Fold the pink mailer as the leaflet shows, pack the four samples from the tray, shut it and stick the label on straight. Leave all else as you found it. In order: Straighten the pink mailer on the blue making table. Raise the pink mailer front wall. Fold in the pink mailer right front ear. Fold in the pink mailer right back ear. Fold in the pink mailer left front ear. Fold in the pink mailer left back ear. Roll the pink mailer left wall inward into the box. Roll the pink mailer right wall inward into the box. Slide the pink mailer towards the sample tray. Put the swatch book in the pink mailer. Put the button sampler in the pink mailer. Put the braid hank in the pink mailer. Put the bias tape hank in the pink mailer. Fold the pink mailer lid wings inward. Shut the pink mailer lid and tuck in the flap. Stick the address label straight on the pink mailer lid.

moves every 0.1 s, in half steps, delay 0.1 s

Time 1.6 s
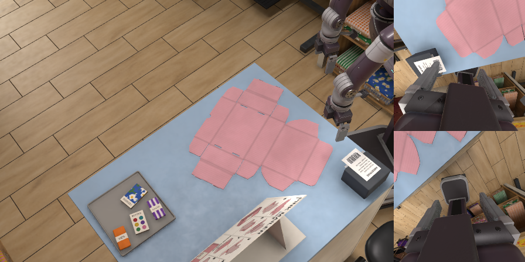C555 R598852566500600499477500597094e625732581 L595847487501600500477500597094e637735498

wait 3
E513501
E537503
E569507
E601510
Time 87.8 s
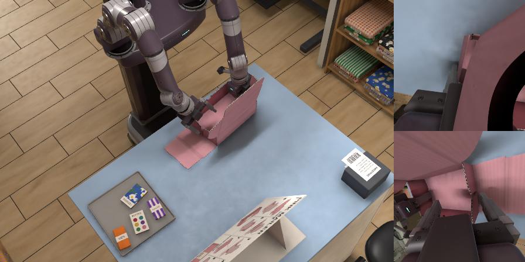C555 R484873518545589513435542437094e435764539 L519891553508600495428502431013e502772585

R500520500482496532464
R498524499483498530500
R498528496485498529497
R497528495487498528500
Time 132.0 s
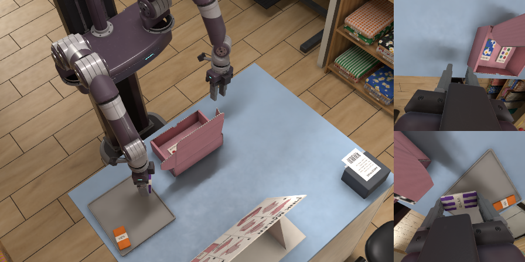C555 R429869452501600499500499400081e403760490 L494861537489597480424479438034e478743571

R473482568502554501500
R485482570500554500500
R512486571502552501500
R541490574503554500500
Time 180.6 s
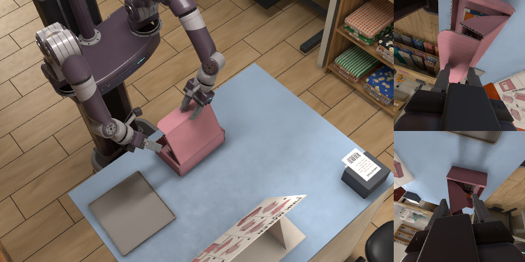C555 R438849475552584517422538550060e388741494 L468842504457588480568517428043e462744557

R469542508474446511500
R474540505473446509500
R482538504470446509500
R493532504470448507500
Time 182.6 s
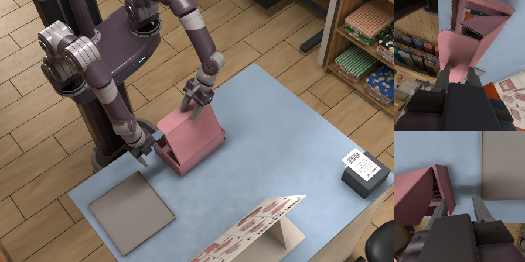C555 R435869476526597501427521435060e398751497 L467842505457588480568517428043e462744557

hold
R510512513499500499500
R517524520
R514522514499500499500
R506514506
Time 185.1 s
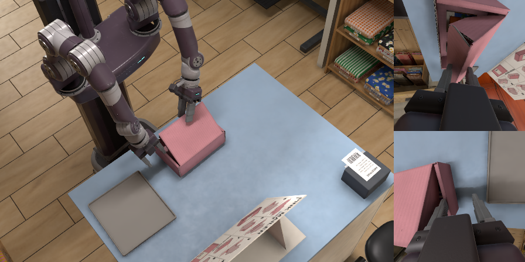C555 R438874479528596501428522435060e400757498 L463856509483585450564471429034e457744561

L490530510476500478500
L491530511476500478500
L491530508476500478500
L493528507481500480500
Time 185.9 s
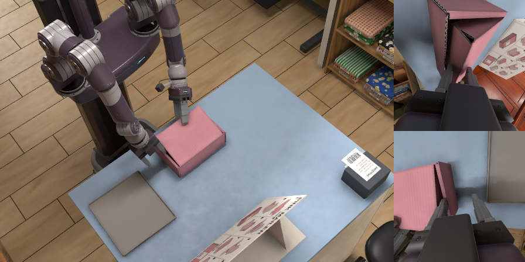C555 R438874479528596501428522435060e400756498 L460866513504570429553438442032e452758564

R500500500500500500500 L500500500
hold
hold
hold
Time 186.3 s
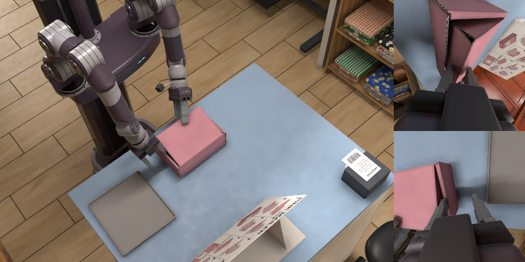C555 R438874479529596502428523435060e399757498 L460866513504570429553438442033e451758564

hold
R497504503497500503500 L500498500
R494510503497498503500
R494510503499498504500 L500498500
hold
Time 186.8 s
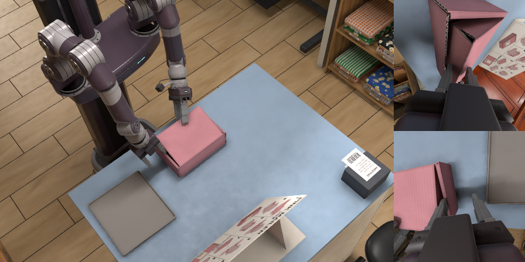C555 R438874479528596501428522434061e400756498 L460866513504570429553438442033e451758564

hold
hold
L500500500511504509530
L499500504522508517500
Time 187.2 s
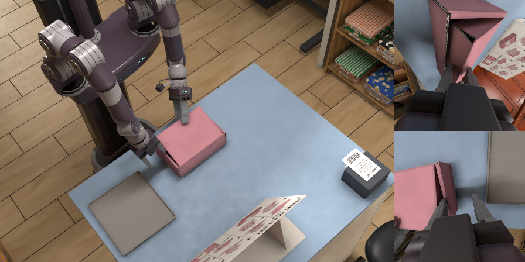C555 R438874479528596501428522434061e400756498 L460866513504570429553438442032e451757564

L498502507525510520500
L497502508524508519514
L494506511521504516500
L490512513515502513500
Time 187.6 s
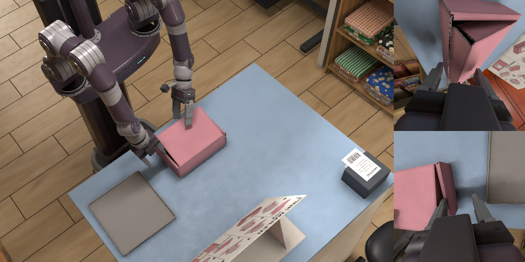C555 R438874479528596502428522434061e400756498 L460866514489581442557457430076e456753562

L490518510507500507500
L491524511
L493524510
L494524508
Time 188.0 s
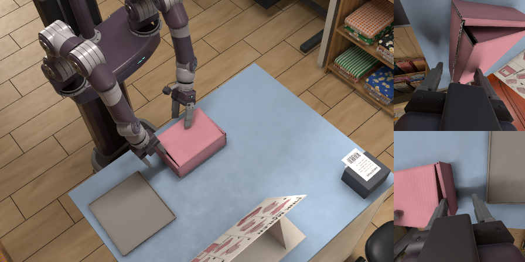C555 R438874479528596502428522434061e400756498 L458870516484584447559465427077e458755560

L493522507
L496520504
L497518503
L497516503
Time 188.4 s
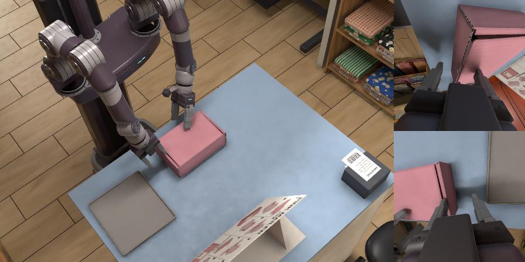C555 R438874479528596502428522434061e400756498 L457875517484583447559465427076e459759559

L499510501
L499504501
L499504501503500500500
hold
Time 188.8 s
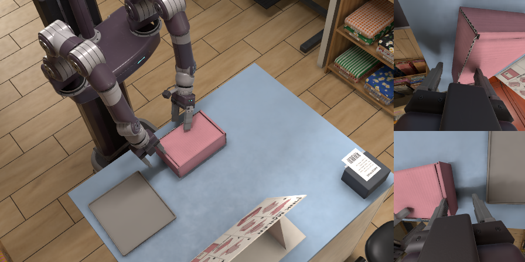C555 R438874479528596501428522434061e400756498 L457877517484583447559465427077e459761558

hold
R493496501 L493484507
R490482498497500503469 L493462513
R490468496 L504440521
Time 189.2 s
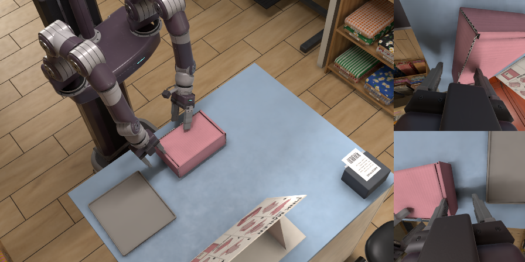C555 R437874479527596502428522435060e400756498 L457876518484584448559465427076e458760559

R489458497 L518430533
R485450495497502503500 L536432537
R480444494497504506500 L550438538503500500460
R480442494497504506500 L564446535506498500460
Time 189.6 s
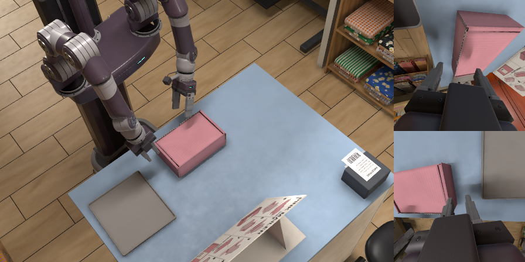C555 R435865478526596500427520435030e397748499 L460862524484584448559465427076e458747568

R480442494497504506500 L574454534507498499460
R477442494496506504500 L579456535507498499500
R477446494496506504500 L572460534506498497500
R486466497499502504500 L543476522
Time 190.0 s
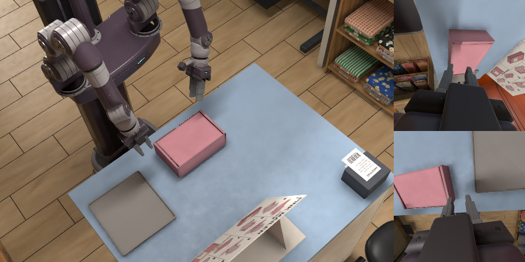C555 R430852476523597496424515437030e392737503 L476852531485586451559468426031e463738576

R494488500 L517492509
L503498500503500500500
hold
hold
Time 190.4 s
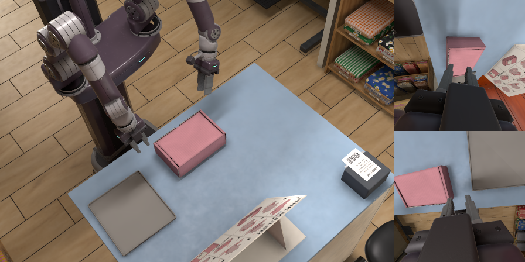C555 R429848475521598495423514437030e390734505 L482849534486587453560469426031e464737578

hold
hold
hold
L500498500
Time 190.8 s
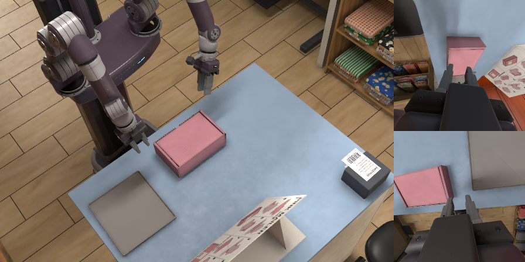C555 R429848476521598495423514437030e390734505 L482849534486587453559469426031e464737578

L499498499
hold
hold
hold
B499502497
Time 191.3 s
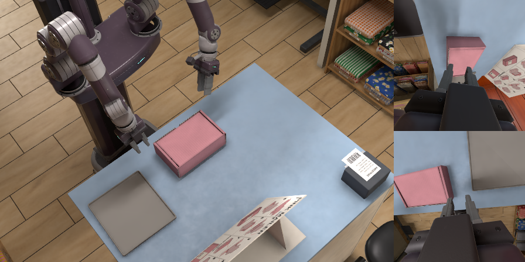C555 R429848475521598495423514437030e390734505 L482849533486587453560469426031e464737578

B498507489
B496514478
B494522467
B492530457
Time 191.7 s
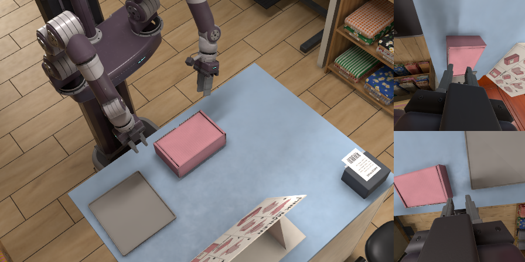C555 R426848476521598495421514440030e389734507 L481849532484587454557470424031e465736578

B491537446
B490542438
B489545433
B488549427
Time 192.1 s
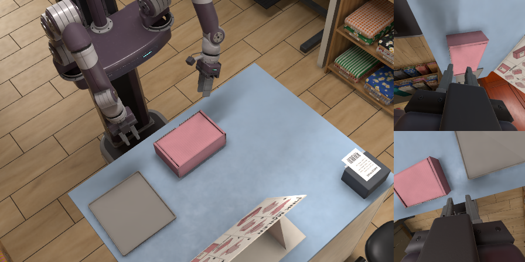C555 R418848485520598491413514453030e386734521 L481849532477587456544469416031e472737579

B488552423
B488552423
B488552423
B488551425
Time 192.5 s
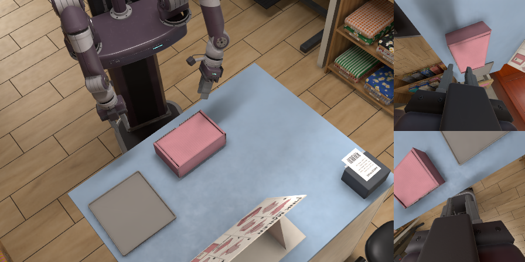C555 R408848498518598487404514474030e385734541 L480849530468587463524469408031e482737578

B488548429
B489543435
B491538442
B492532452
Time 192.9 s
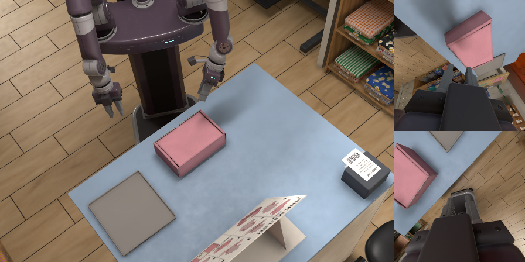C555 R402848513514598483401514495030e388734559 L479849528461587471504469405031e491737575

B493526462
B495518473
B497510484
hold
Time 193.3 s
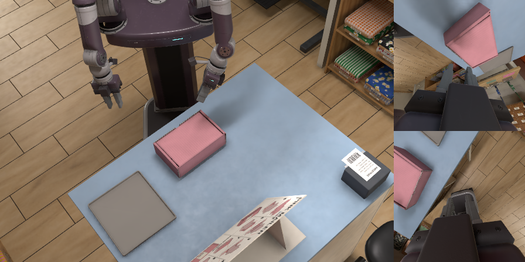C555 R400848522512598482401513507030e392734569 L479849527457587475492469405031e496737572

hold
hold
hold
hold
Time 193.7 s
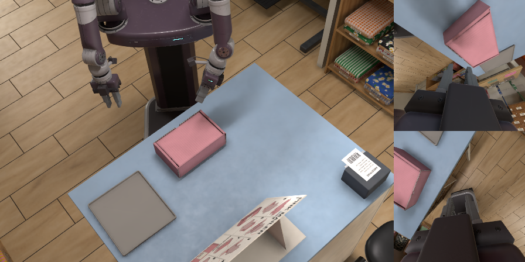C555 R399848522512598482401514509030e392734570 L478849527457587476491469405031e496737572

hold
hold
hold
L502500500
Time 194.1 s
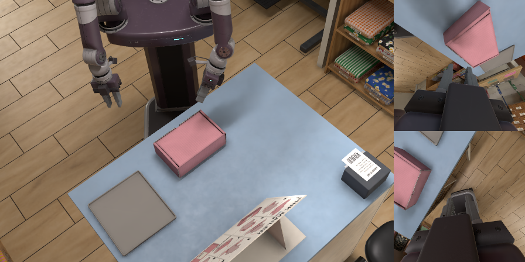C555 R400848523512598482401514508030e392734570 L478849527457587476491469405031e496737572

L522510495502494494500
L565526480505484482500
L617544464507472468500
L670556446504460454500
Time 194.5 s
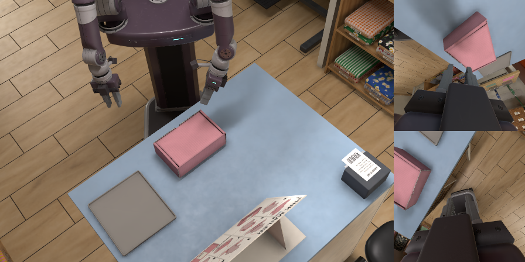C555 R399848523512598482401514508030e392734570 L484852525464590475494472404031e498738570

L721556430494448444500
L753540419480440439500
L773516412462438437500e571572466
L767488413446442440500e577578475
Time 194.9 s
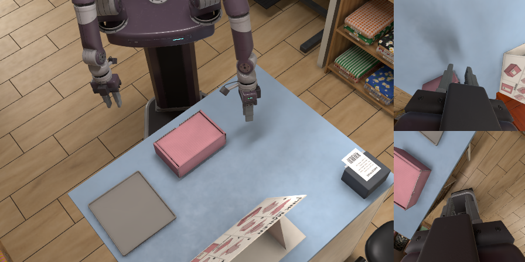C555 R400848522512598482401514508030e392734570 L530864510509594467518466408031e511749561

L741462412428452447500e577582483
L703450431423466457500
L654444449425480469500
L605448468433492478500
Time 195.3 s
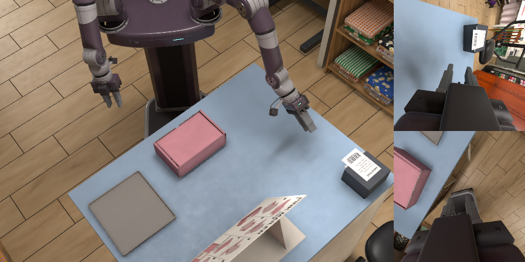C555 R400848522512598482401514508030e392734570 L582859492554561442526423442031e528766558

L567458482446500486500
L536472491466502493500
L514486496484502495500
hold
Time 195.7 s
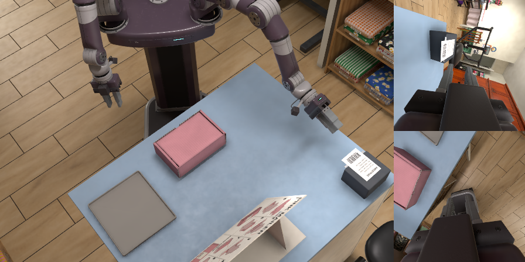C555 R400848523512598482401514508030e392734570 L599851487561530427519405476031e537777560

hold
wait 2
L498496502
hold
L496494502
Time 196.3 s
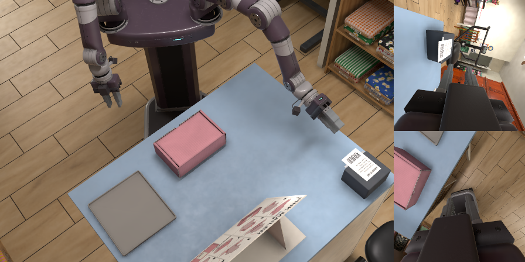C555 R400848522512598482401514508030e392734570 L600851487561528426518404478031e537778560

hold
hold
hold
L510536492498500500500
L523576483
